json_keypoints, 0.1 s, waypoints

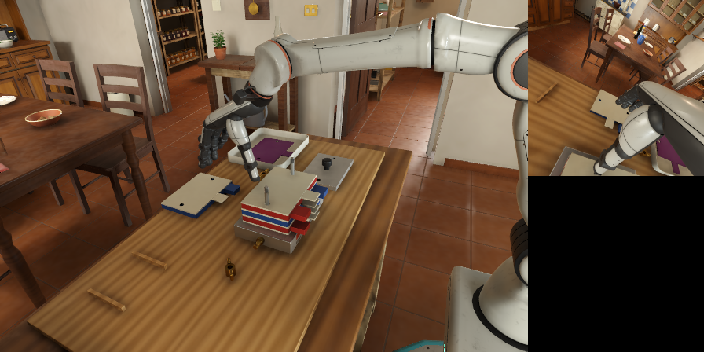R 730 33 157, -2 11 -99, 99 -12 -3, 136, tips 22 -14 176, 30 146 178, 6 147 178, -18 148 172, -39 146 147. Base. Camera 302 627 566, 41 -75 -52, -89 -46 -5
{"arm": {"points": [732.3, 19.5, 275.9, 652.8, 42.0, 158.9, 808.0, 23.7, 154.4], "thumb": [21.5, -13.8, 175.8], "index": [30.4, 146.4, 177.7], "middle": [5.5, 147.3, 178.1], "ring": [-17.8, 147.7, 172.4], "little": [-39.4, 145.8, 146.6]}, "base": [0.0, 0.0, 0.000]}

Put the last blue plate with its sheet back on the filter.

{"arm": {"points": [837.4, 18.2, 212.5, 760.9, 39.5, 93.5, 915.6, 23.7, 92.9], "thumb": [21.7, -13.8, 175.9], "index": [30.3, 146.5, 178.0], "middle": [5.6, 147.5, 178.1], "ring": [-17.7, 146.9, 173.3], "little": [-39.9, 145.5, 146.7]}, "base": [-0.3, -0.5, 0.000]}
